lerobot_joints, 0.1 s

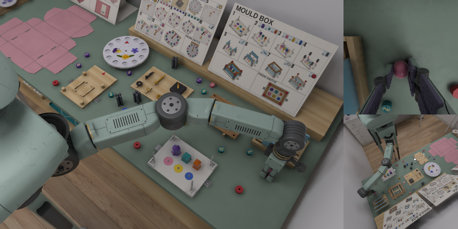R joints 27 96 98 45 80 89 20, 675 -525 24, 0 0 -100, -100 2 0, 28. Torso joints 619. Base. Camera 113 -516 987, 46 36 -81, 61 -79 0
{"j1.pos": 27.2, "j2.pos": 96.2, "j3.pos": 98.0, "j4.pos": 45.0, "j5.pos": 80.0, "j6.pos": 88.8, "j7.pos": 19.5, "grip.pos": 23, "t1.pos": 618.6, "forward.pos": 0.0, "left.pos": 0.0, "turn_left.pos": 0.0}

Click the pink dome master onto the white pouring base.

{"j1.pos": 27.4, "j2.pos": 97.7, "j3.pos": 97.4, "j4.pos": 44.6, "j5.pos": 79.4, "j6.pos": 90.4, "j7.pos": 19.7, "grip.pos": 0, "t1.pos": 618.7, "forward.pos": 0.0, "left.pos": 0.0, "turn_left.pos": 0.0}
